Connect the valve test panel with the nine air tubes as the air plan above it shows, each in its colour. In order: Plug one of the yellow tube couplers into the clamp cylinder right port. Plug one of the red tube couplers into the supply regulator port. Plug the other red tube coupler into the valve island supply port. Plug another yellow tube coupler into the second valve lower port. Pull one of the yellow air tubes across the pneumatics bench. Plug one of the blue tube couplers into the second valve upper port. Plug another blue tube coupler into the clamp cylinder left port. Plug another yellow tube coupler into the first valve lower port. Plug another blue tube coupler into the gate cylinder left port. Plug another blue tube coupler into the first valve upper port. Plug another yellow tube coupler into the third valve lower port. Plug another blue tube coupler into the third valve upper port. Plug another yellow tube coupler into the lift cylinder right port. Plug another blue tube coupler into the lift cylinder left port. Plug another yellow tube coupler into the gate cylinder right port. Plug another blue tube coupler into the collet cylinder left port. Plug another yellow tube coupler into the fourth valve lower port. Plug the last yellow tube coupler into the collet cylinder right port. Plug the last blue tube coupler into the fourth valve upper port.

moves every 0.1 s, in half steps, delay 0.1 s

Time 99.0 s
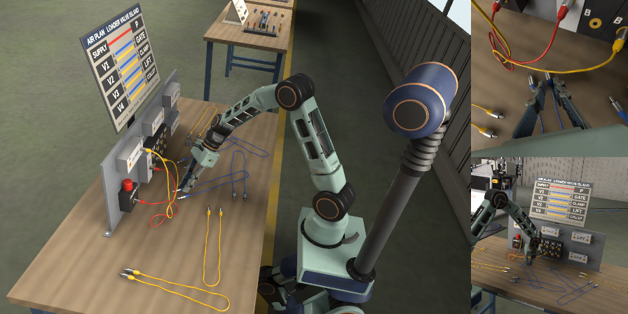C536 R476734515457587475450499586021e556614490

R484506492
R491506495500500500479
R495506497
hold
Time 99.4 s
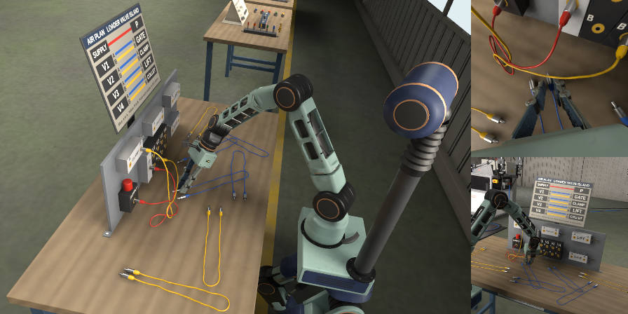C536 R474734513457587475449500586018e555614490

hold
hold
hold
hold
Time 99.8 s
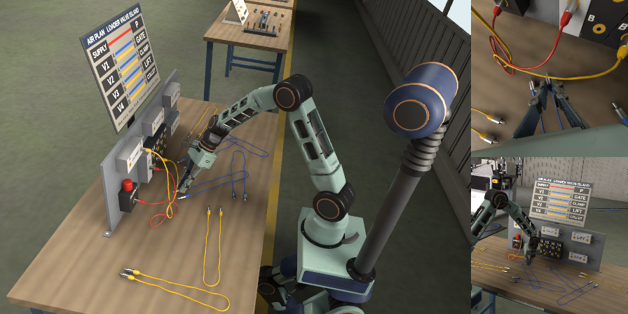C536 R474735513457587475449500586013e555614490

hold
R518482512500504500500
R539456525500510500500
R549432535500524500500
R546422541501538498500
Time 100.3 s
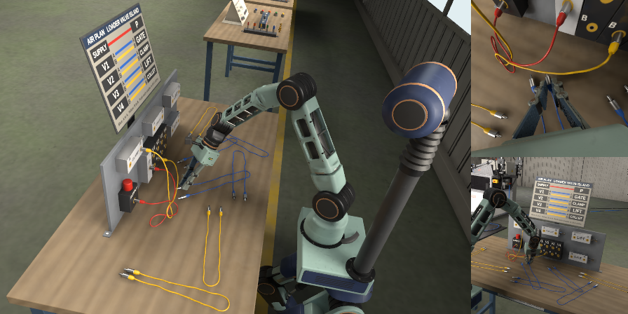C536 R478730516456587477453499588013e559611488

R522408548501546498500
R493398555499552497500
R458406557499554497500
R432428550501550498500
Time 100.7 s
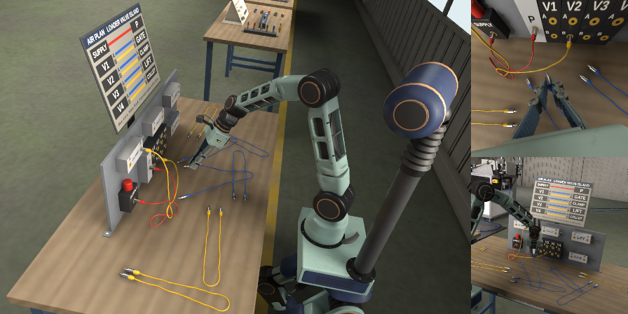C536 R483711526451587493484499599013e570603479

R421470537500538500500
R421504526502526501500
R432522516
R450524509501504503500
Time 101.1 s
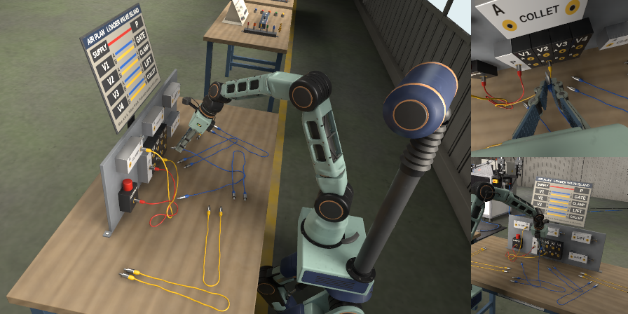C536 R467702535453588507513500599013e562606477

R473516504
hold
hold
hold
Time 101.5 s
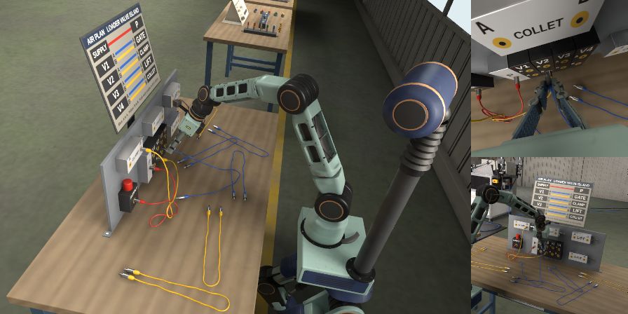C536 R460706536452587508515499599013e557610479

hold
hold
R493504505500504500500
R485508508500510500500
R483508507
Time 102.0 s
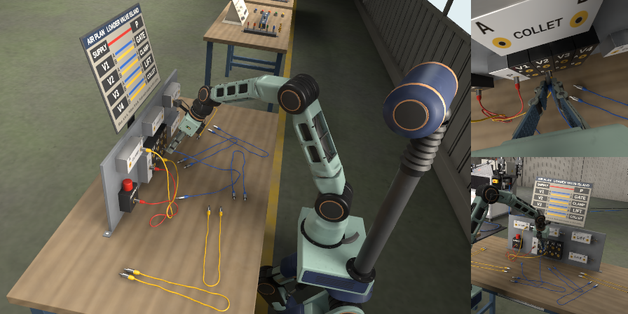C536 R460706536452587508516499599013e556610479

R485502503502502501500
R488498501
R491500500
R490500502
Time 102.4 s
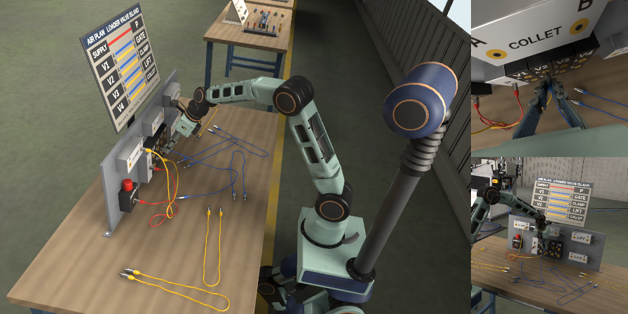C536 R457707537452587510519499598013e553611479

R492498502
hold
R495500502
hold
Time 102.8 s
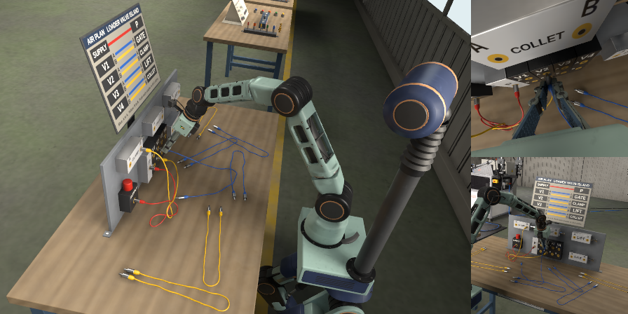C536 R456707537452587510519499598013e552612479

hold
R487498502
R480498503
R478498504
R475496505
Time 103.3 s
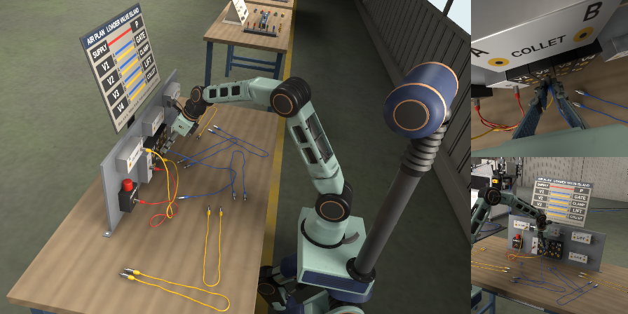C536 R455707537453588510519499598013e551613479

R472496506
R472496506
hold
hold
